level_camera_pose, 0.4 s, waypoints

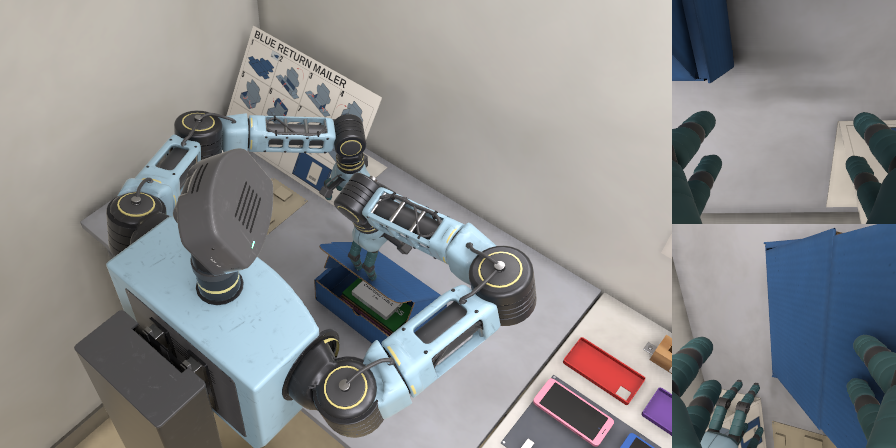R 92 1168 914, 24 94 25, -65 35 -68, 100, tips 18 -58 131, 19 57 131, -19 58 132, -19 -58 131. L 35 1291 1141, 5 100 5, -73 0 68, 98, tips 19 57 131, 19 -57 131, -19 -57 131, -19 57 131. Base. Camera 1410, 0 77 64, 100 0 0
R523792478524594525435535432100t500500500i500500500m500500500r500500500 L509823535505600505427500568098t500500500i500500500m500500500r500500500 B500500500

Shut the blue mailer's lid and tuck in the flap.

R515811470523594525436534431100t500499500i500501500m500501500 L526825516505600505427500568098
